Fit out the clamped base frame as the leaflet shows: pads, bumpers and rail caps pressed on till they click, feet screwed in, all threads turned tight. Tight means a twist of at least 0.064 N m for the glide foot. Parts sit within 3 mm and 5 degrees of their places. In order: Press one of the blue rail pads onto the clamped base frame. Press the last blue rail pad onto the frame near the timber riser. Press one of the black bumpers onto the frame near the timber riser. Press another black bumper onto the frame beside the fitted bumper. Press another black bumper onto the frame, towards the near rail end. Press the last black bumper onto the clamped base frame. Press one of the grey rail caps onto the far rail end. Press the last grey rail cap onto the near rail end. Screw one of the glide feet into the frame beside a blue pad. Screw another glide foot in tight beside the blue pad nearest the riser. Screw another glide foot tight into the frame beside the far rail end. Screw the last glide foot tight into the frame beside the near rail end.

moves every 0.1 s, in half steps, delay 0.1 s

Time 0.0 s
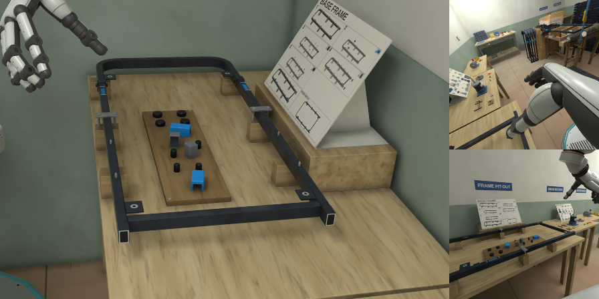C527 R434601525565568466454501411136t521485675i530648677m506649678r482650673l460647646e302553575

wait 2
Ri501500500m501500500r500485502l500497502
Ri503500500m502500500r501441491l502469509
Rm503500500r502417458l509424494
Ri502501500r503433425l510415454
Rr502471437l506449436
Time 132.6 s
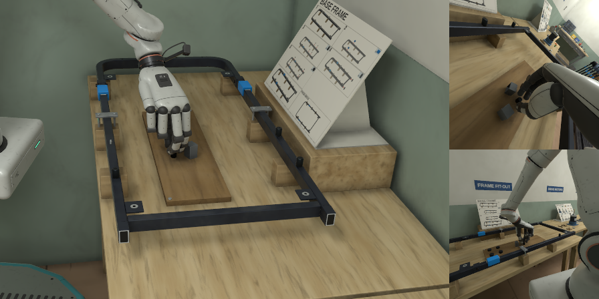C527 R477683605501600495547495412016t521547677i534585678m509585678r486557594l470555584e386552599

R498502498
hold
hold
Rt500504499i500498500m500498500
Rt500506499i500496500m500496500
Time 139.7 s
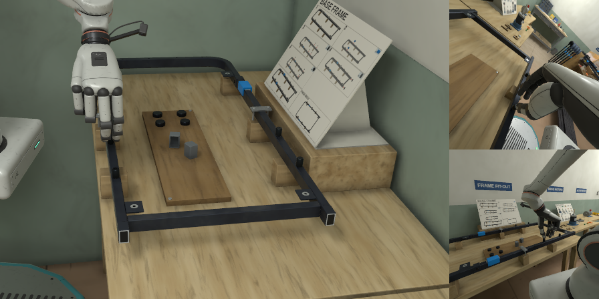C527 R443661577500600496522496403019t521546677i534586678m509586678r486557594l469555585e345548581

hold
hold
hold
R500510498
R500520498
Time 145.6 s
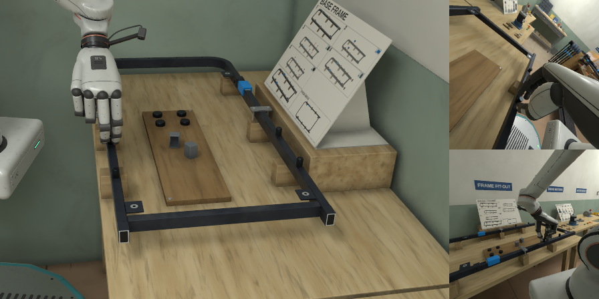C527 R441665582500600496522496403019t521546676i534587679m509586678r486558585l469558577e348547581

R504464504500508502500t500491500i500508500m500509500r500500503l501498504
R517462515502524504500r500500503l501500502
R530468526503540508500r500500503l501500502
R540482535503554512500r500500503
R545498537505558512500r500500503
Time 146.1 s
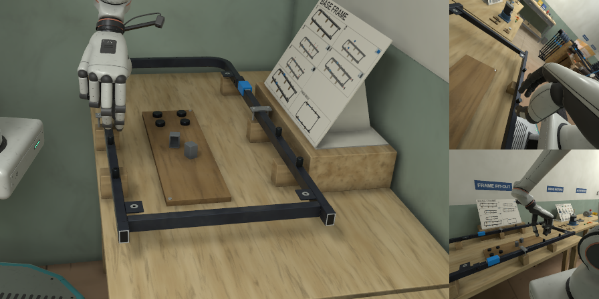C527 R446656587496600497499497400036t521538676i534595678m509595678r486557591l470556584e355547584

R546506537505560512500l500500501
R545506537507562512500
R543508537509562511500
R542510535509560509500
R542514535509560507500
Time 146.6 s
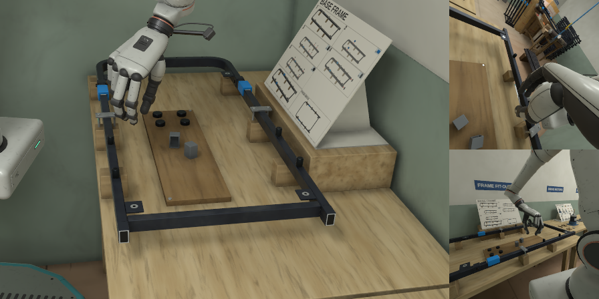C527 R456657597487599506449499414036t521537676i534595678m509595678r486557594l469556585e386552594

R540516535510562507500
R540518533512562505500
R538518534514560503500
R538520534514560503500
R536522534514560501500
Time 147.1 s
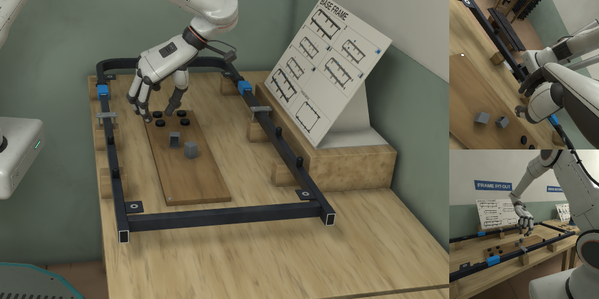C527 R469662609490597524408500461036t521537676i534595678m509595678r486557594l469556585e407562595

R532528532512556501500
R528534528512548501500
R517534515508530499500
R506530506504514498500
R500518500
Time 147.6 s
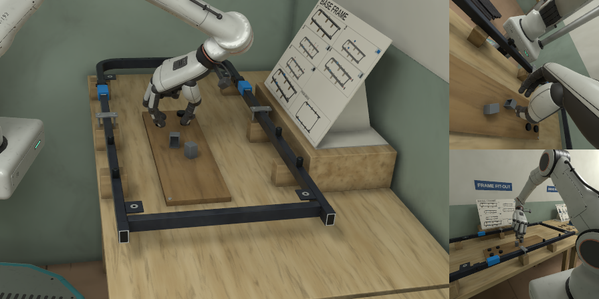C527 R476671617499595533400499501036t521537676i534595678m509595678r486557594l469556585e415568591

R500508498502502498500
hold
hold
hold
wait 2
R500514500502498500500
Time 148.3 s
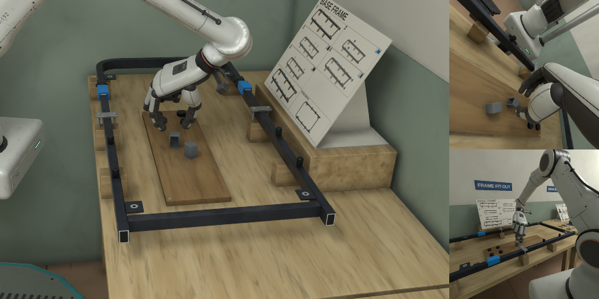C527 R477673617500594534400500502036t521537676i534595678m509595678r486557594l469556585e415568590

R502530502502496498500
R502540504
R498538504
R498532504
R498524502
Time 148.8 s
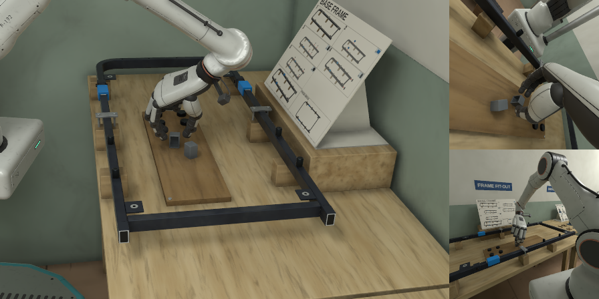C527 R477681618500594534400500500036t521537676i534595678m509595678r486557594l469556585e419571591

R498510502
R498502500
hold
hold
Rt500502500i500496500m500498500
Rt500504500i500494500m500495500
